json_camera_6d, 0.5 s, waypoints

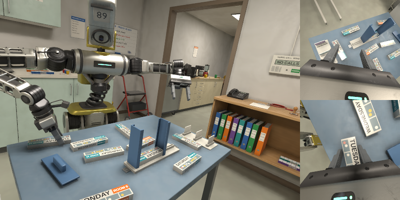R -380 162 704, 24 86 44, 52 27 -81, 48. L 156 -14 831, 0 87 -49, -98 -9 -16, 66. Base. Camera 1232, 13 -96 -24
{"right": {"position": [-0.380, 0.162, 0.704], "rotation": [0.818, -0.428, 0.385, 0.522, 0.268, -0.810], "gripper": 0.048}, "left": {"position": [0.156, -0.014, 0.831], "rotation": [0.183, -0.485, -0.855, -0.983, -0.092, -0.158], "gripper": 0.066}, "base": [0.000, 0.000, 0.000]}

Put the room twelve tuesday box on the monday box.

{"right": {"position": [-0.378, 0.150, 0.701], "rotation": [0.818, -0.427, 0.386, 0.522, 0.268, -0.810], "gripper": 0.034}, "left": {"position": [0.156, -0.014, 0.832], "rotation": [0.183, -0.485, -0.855, -0.983, -0.092, -0.158], "gripper": 0.066}, "base": [0.000, 0.000, 0.000]}
